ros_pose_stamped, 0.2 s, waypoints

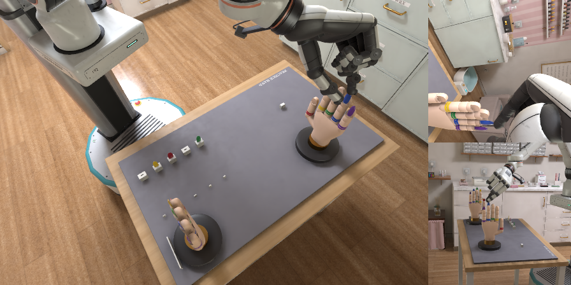R 861 169 989, 65 -20 -73, 38 92 9, 4, tips 22 48 176, 22 85 178, 9 62 105, -14 56 93, -30 55 84. Base. Camera 884 -257 1373, -38 37 -85, 79 61 -8
pose: {position: {x: 0.8606, y: 0.1690, z: 0.9892}, orientation: {x: 0.195, y: 0.910, z: -0.030, w: 0.366}}
gripper: {position: 0.0043}
thumb: {thumb_x: 0.0217, thumb_y: 0.0481, thumb_z: 0.1763}
index: {index_x: 0.0221, index_y: 0.0852, index_z: 0.1779}
middle: {middle_x: 0.0092, middle_y: 0.0623, middle_z: 0.1049}
ring: {ring_x: -0.0140, ring_y: 0.0564, ring_z: 0.0925}
little: {little_x: -0.0301, little_y: 0.0554, little_z: 0.0843}
base: {forward: 0.0000, left: 0.0000, turn_left: 0.000}

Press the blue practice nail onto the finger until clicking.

pose: {position: {x: 0.8579, y: 0.1677, z: 0.9695}, orientation: {x: 0.195, y: 0.910, z: -0.031, w: 0.364}}
gripper: {position: 0.0044}
thumb: {thumb_x: 0.0216, thumb_y: 0.0474, thumb_z: 0.1763}
index: {index_x: 0.0220, index_y: 0.0851, index_z: 0.1779}
middle: {middle_x: 0.0091, middle_y: 0.0624, middle_z: 0.1049}
ring: {ring_x: -0.0141, ring_y: 0.0570, ring_z: 0.0938}
little: {little_x: -0.0296, little_y: 0.0554, little_z: 0.0844}
base: {forward: 0.0001, left: 0.0000, turn_left: 0.000}
